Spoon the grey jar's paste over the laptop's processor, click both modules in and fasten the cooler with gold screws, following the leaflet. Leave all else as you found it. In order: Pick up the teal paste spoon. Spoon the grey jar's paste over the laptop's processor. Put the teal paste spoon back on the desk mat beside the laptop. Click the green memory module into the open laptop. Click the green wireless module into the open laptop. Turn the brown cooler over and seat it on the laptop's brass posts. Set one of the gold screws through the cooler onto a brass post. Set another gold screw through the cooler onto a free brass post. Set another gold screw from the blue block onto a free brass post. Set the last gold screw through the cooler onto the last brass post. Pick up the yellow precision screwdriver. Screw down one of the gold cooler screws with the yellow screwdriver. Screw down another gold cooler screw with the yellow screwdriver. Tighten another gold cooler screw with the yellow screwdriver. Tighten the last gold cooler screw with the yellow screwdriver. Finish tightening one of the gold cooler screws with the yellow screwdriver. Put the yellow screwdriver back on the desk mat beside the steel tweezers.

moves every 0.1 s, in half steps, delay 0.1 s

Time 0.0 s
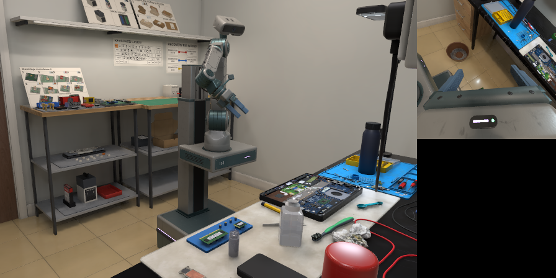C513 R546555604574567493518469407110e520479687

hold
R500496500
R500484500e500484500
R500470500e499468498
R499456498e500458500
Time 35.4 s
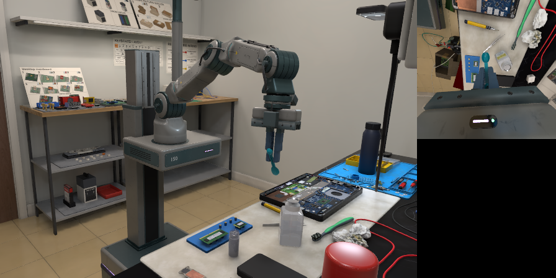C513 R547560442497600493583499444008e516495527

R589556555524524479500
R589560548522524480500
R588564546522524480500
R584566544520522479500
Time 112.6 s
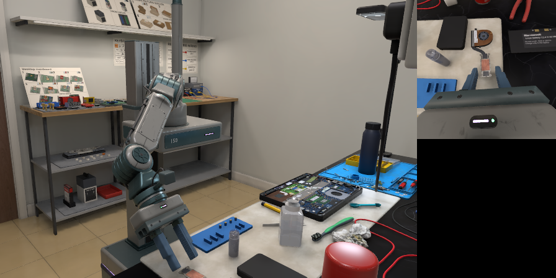C513 R495599390553573457437499423040e472523497

R499516503
R500508500
hold
hold
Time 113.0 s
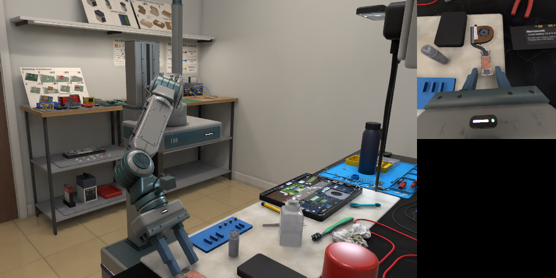C513 R495601391553573457437499423040e472524497

hold
R500500500
R500502500
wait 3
R500502500
R500504500
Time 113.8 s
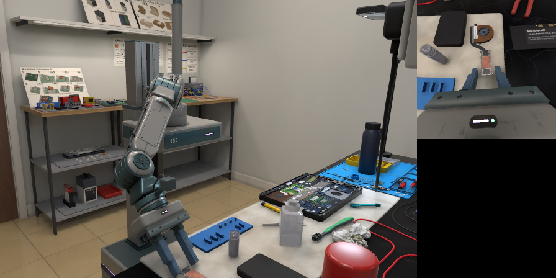C513 R495602391552573457437499423040e472524497

hold
hold
R500502500
R500500500501500502494
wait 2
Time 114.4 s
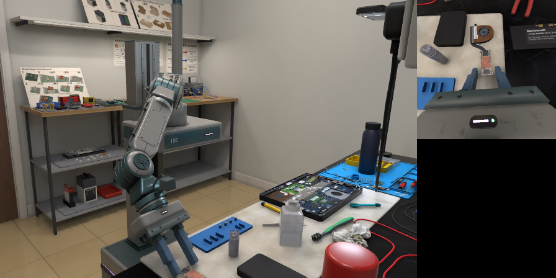C513 R495602391552573457437500423040e472525497

R500500500500500500494
hold
R500500500500500500494
hold
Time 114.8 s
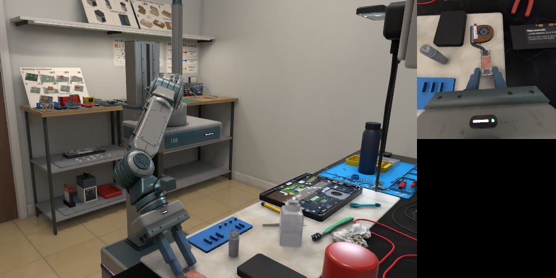C513 R495602391552574457437500423029e472525497

hold
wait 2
R499468503
R499434506
R500404507501500502500
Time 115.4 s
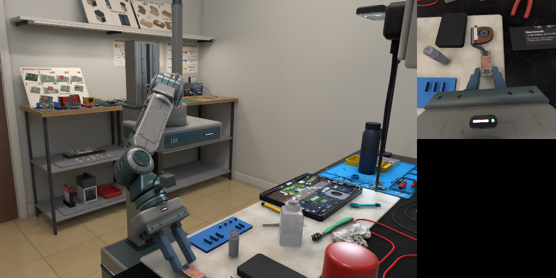C513 R495598391552573457437500423028e473522497

R501400509502500503500e523420513
R501392509502500503500
R501390509502500503500
R498390508
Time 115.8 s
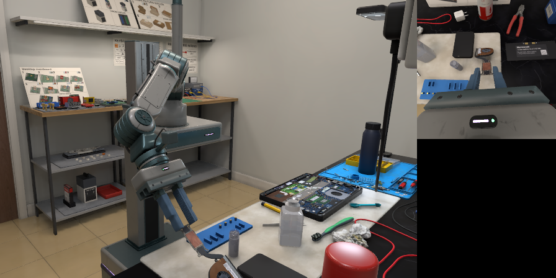C513 R495576393551575457436499423029e477505500

R500394510504498502500
R506398515502496503500
R511408524502488506500
R520438540502464513500
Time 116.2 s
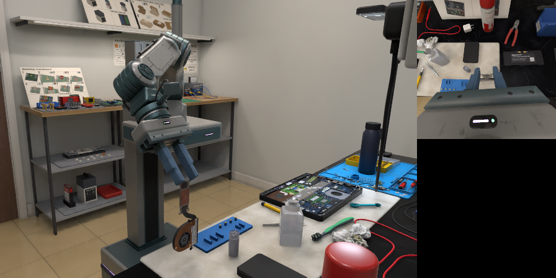C513 R496554395550577459438499422028e478491504

R527470554501438519500
R533492562500426522500
R535498568501424523500
R537500572500424524500
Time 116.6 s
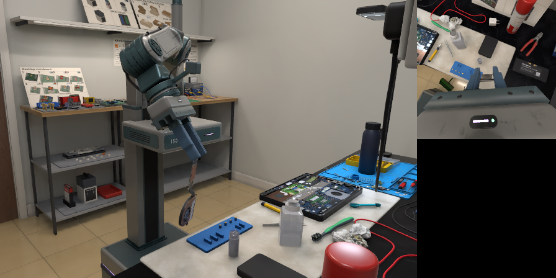C513 R501547407551584482477493403028e478489505

R535500573500424524500
R537500572501422523500
R535500568501422523500
R536502567499424523500
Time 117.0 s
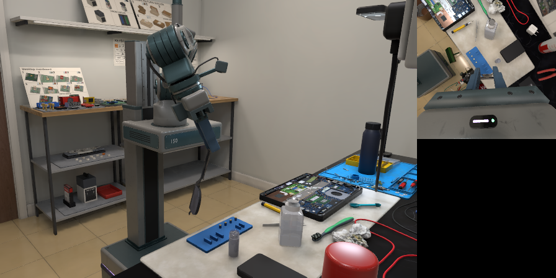C513 R509547421539592508533494406028e483490505

R538500566496424522500e564484522
R540498562491424516500
R541502557486422507500
R541500557483422504500
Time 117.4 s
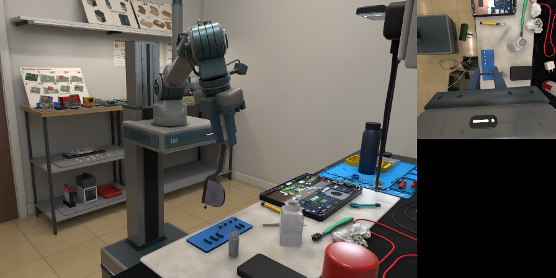C513 R517547434519596520578497437028e495487509

R546498556482424505500
R548500552482424505500
R548502552482424502500
R550500551482424502500
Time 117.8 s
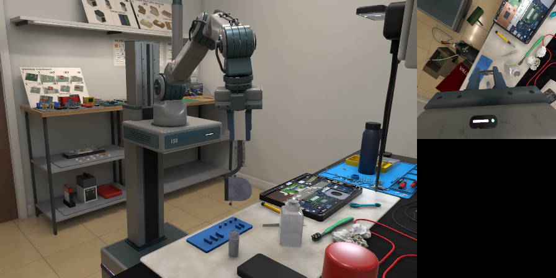C513 R526547446507599514599495490028e505474521

R553500549481424504500
R555500545481422504500
R557500544483424504500
R561500546489424502500e520478540
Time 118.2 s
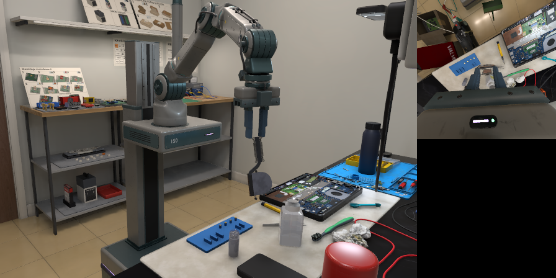C513 R537547456500600503589498545028e510464533

R567502548496422501500
R572502548500422500500
R574500544500422500500
R574502541500422500500
